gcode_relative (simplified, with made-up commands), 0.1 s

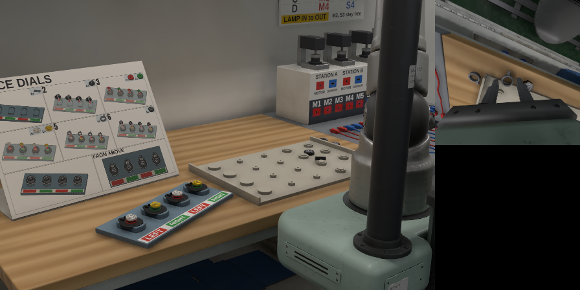R 286 -279 31, 24 -1 -97, -43 89 -12, 38. Base. Camera -608 863 507, 77 -56 -29, -59 -81 0

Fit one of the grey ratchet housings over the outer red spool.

G91 G1 X0.4 Y0.3 Z-2.2
